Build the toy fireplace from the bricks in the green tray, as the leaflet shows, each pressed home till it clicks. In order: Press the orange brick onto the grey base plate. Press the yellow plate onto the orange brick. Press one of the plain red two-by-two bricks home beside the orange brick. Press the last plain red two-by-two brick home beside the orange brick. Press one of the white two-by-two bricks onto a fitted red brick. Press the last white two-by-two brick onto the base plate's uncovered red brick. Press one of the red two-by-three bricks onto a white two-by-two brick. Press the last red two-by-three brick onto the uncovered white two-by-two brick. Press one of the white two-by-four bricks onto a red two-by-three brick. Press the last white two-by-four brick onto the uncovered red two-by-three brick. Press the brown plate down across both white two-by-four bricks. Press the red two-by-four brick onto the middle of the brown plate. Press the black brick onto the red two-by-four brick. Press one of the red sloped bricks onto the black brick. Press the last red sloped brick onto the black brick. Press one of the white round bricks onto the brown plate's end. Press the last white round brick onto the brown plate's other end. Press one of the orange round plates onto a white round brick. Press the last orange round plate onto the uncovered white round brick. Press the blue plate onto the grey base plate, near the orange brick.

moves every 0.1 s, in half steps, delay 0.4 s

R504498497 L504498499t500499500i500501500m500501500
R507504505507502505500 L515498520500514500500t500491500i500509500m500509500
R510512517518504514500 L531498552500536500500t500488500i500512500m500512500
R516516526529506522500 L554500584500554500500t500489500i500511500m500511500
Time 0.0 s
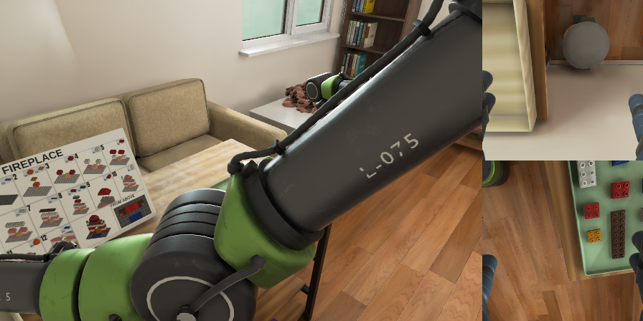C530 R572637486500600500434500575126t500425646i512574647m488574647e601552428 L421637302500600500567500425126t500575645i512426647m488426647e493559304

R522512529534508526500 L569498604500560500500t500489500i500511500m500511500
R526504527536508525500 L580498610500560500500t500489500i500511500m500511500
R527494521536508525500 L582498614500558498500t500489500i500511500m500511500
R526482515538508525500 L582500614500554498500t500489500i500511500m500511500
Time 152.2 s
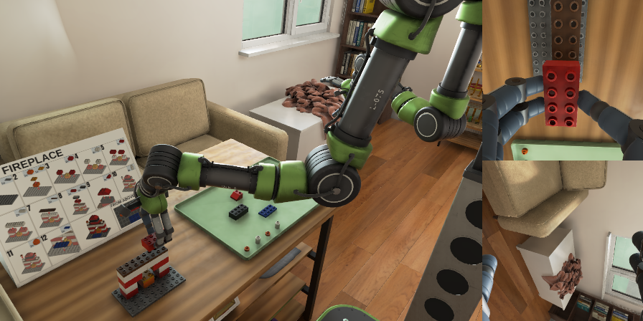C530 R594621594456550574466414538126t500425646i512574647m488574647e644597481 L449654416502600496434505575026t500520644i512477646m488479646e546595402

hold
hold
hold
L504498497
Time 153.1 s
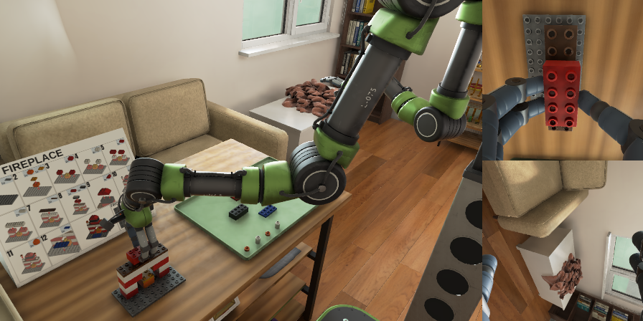C530 R594621594456550574466414538126t500425646i512574647m488574647e644597481 L444658411502600495434505575025t500521644i512477646m488479646e540593401

L502504500
L502504500
L502508500
L504512499
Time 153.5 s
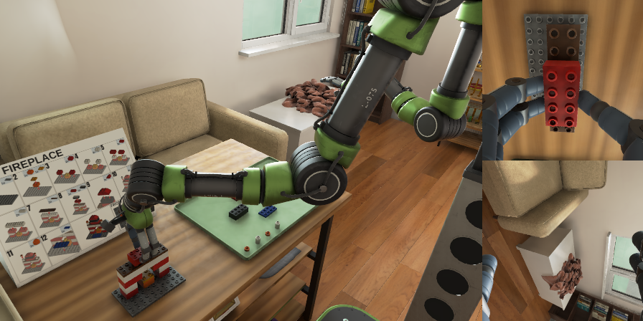C530 R594621594456550574466414538126t500425646i512574647m488574647e644597481 L444659410503600495434505575025t500521644i512477646m488479646e541594401

L504516499
L504522499
L504526499
L506530499
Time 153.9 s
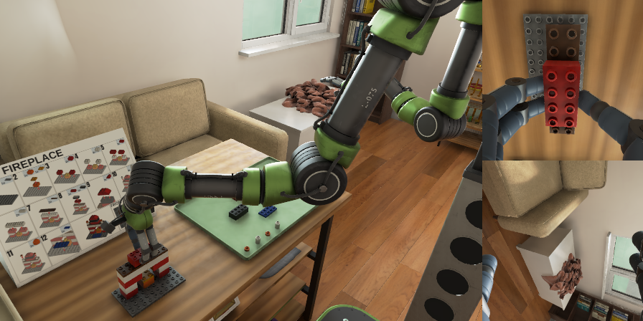C530 R594621594456550574466414538126t500425646i512574647m488574647e644597481 L444660410502600495433505574025t500520644i512477646m488479646e540593401

hold
Lt500477490i500521493m500519494
hold
hold
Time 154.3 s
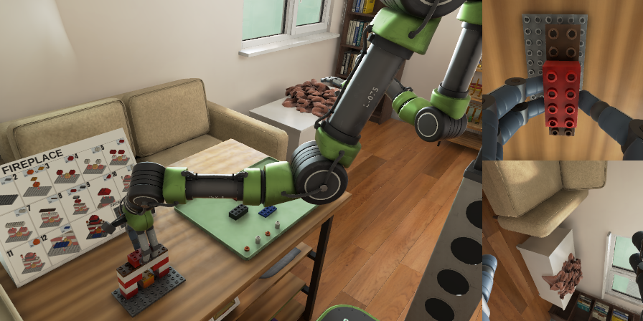C530 R594621594456550574467414538126t500425646i512574647m488574647e644597481 L444661410502600495433505574025t500520644i512477646m488479645e540593401

L506512497t500488496i500511497m500510497
L504500497t500501500i500501500m500501500
L504500497t500502500i500499500m500499500
L504498499t500502500i500498500m500498500
L504486499t500503500i500497500m500497500
L506470501500504500500t500501500i500499500m500499500
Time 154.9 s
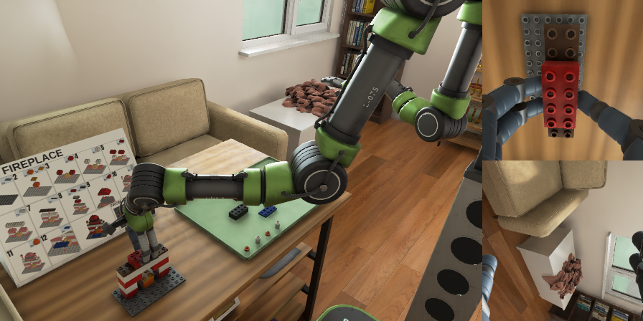C530 R595621594456550574467414538126t500425646i512574647m488574647e644597481 L444661411501600495433505575026t500520643i512476646m488478645e540593401

L512454513500526500500t500502500i500498500m500498500
L520450528500552498500t500504501m500497500
L531460538500574498500t500505501i500498500
L538474543498584498500t500505501m500497500
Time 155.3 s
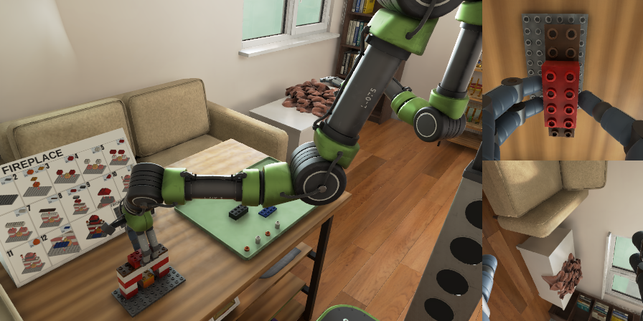C530 R594621594456550574466414538126t500425646i512574647m488574647e644598481 L444661410502600495434505575032t500523643i512473646m488475646e541594401

L542490543498592500500t500503501m500498501
L542498545496594503500t500502501
L540502545497598506500
L540506545495600509500
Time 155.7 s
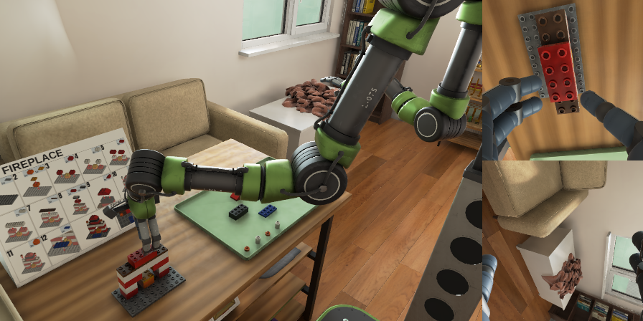C530 R594621594456550574466414538126t500425646i512574647m488574647e644597481 L447653414502600494454506588038t500527644i512472646m488473646e541594401

L540508543494604513500
L540508543494606517500
L540508543493606519500
L542510545493608521500
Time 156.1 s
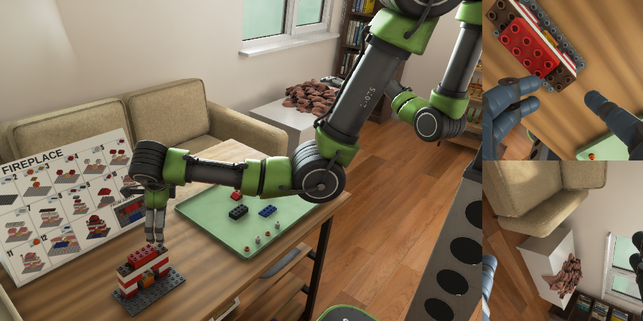C530 R594621594456550574466414538126t500425646i512574647m488574647e644597481 L454652422496600492507508599042t500530645i512471646m488470647e541594403

L540510543491608525500
L540510543489610526500
L538508543487610526500
L538508543485610526500
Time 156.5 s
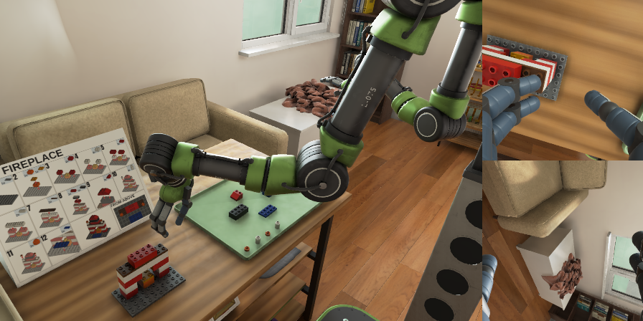C530 R594621594456550574466414538126t500425646i512574647m488574647e644597481 L460654429482598495563516576042t500530645i512471646m488470647e544595405

L538508541483610523500
L538508541482610517500
L538508541479610509500
L538508541476612503500
